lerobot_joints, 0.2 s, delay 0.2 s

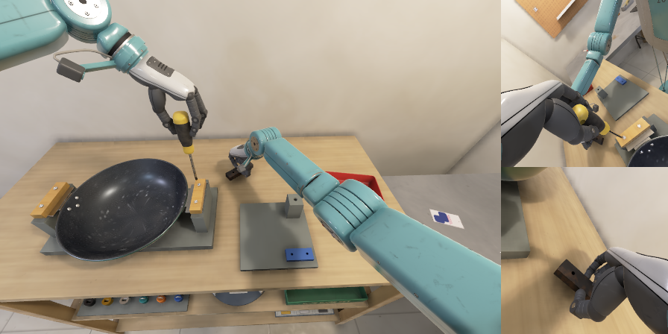R joints 64 -8 -37 35 33 -51 -11, 654 7 24, 0 0 -100, 81 58 0, 13, tips 18 27 107, 18 65 108, 7 44 67. L joints 112 37 -94 82 128 -71 -49, 514 117 311, 0 0 -100, 2 100 0, 23, tips 16 -26 124, 24 -65 126, 6 -63 126. Torso joints 303. Base. Head -3 46. Camera 150 -4 560, 70 -4 -72, -5 -100 0
{"right_j1.pos": 63.7, "right_j2.pos": -7.9, "right_j3.pos": -37.3, "right_j4.pos": 35.0, "right_j5.pos": 32.7, "right_j6.pos": -50.8, "right_j7.pos": -11.0, "right_grip.pos": 13, "right_thumb_x.pos": 17.7, "right_thumb_y.pos": 26.8, "right_thumb_z.pos": 106.6, "right_index_x.pos": 18.2, "right_index_y.pos": 65.3, "right_index_z.pos": 108.3, "right_middle_x.pos": 6.5, "right_middle_y.pos": 43.9, "right_middle_z.pos": 66.7, "left_j1.pos": 112.3, "left_j2.pos": 36.6, "left_j3.pos": -93.8, "left_j4.pos": 81.6, "left_j5.pos": 128.3, "left_j6.pos": -71.2, "left_j7.pos": -49.0, "left_grip.pos": 23, "left_thumb_x.pos": 15.7, "left_thumb_y.pos": -26.4, "left_thumb_z.pos": 124.5, "left_index_x.pos": 24.1, "left_index_y.pos": -64.7, "left_index_z.pos": 125.7, "left_middle_x.pos": 6.0, "left_middle_y.pos": -63.2, "left_middle_z.pos": 125.5, "t1.pos": 303.5, "forward.pos": 0.0, "left.pos": 0.0, "turn_left.pos": 0.0, "pan.pos": -2.9, "tilt.pos": 45.7}

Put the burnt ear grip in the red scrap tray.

{"right_j1.pos": 66.5, "right_j2.pos": 5.0, "right_j3.pos": -46.9, "right_j4.pos": 60.2, "right_j5.pos": 40.5, "right_j6.pos": -66.0, "right_j7.pos": 2.4, "right_grip.pos": 0, "right_thumb_x.pos": 18.0, "right_thumb_y.pos": 34.1, "right_thumb_z.pos": 103.7, "right_index_x.pos": 19.5, "right_index_y.pos": 56.0, "right_index_z.pos": 104.4, "right_middle_x.pos": 6.5, "right_middle_y.pos": 43.9, "right_middle_z.pos": 64.2, "left_j1.pos": 112.3, "left_j2.pos": 36.5, "left_j3.pos": -93.8, "left_j4.pos": 81.6, "left_j5.pos": 128.3, "left_j6.pos": -71.2, "left_j7.pos": -49.0, "left_grip.pos": 8, "left_thumb_x.pos": 17.7, "left_thumb_y.pos": -46.9, "left_thumb_z.pos": 118.5, "left_index_x.pos": 22.2, "left_index_y.pos": -52.4, "left_index_z.pos": 121.7, "left_middle_x.pos": 5.7, "left_middle_y.pos": -54.8, "left_middle_z.pos": 122.4, "t1.pos": 303.6, "forward.pos": 0.0, "left.pos": 0.1, "turn_left.pos": 0.0, "pan.pos": -3.0, "tilt.pos": 45.7}
